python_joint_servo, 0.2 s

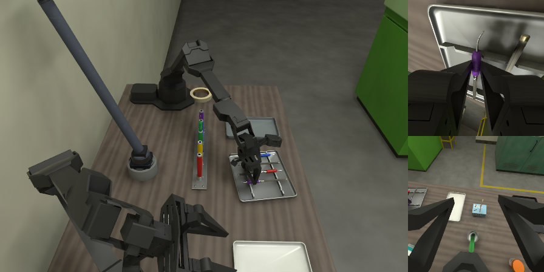R joints -48 -64 131 44 75 124, 254 -481 322, 84 7 -53, 14 -99 9, 66. L joints 61 45 62 -8 50 75, 383 -59 25, 28 -29 -91, -14 93 -34, 11. Camera 225 -736 780, -1 77 -64, 100 2 0
right.servo_j([-0.840, -1.114, 2.286, 0.775, 1.301, 2.168])
right.gripper.move(0.066)
left.servo_j([1.056, 0.780, 1.090, -0.137, 0.874, 1.308])
left.gripper.move(0.011)

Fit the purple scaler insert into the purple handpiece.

left.servo_j([1.055, 0.762, 1.074, -0.111, 0.921, 1.291])
left.gripper.move(0.001)
